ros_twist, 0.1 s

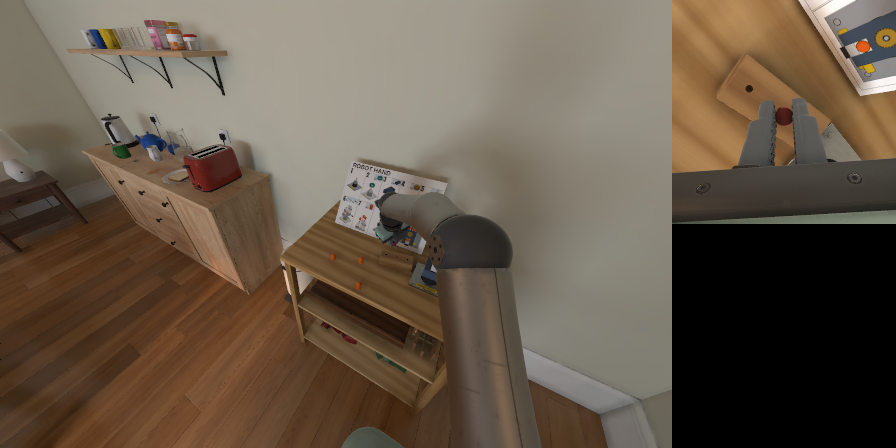R 644 319 905, 35 -6 -93, 78 -54 32, 12. Base. Camera 6 193 1486, 67 39 -63, 51 -86 0

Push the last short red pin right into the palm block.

twist: {linear: {x: 0.043, y: -0.063, z: -0.019}, angular: {x: -1.11, y: 0.01, z: 0.05}}
gripper: {position: 0.000}
cmd_vel: {linear: {x: 0.000, y: 0.000}, angular: {z: 0.00}}
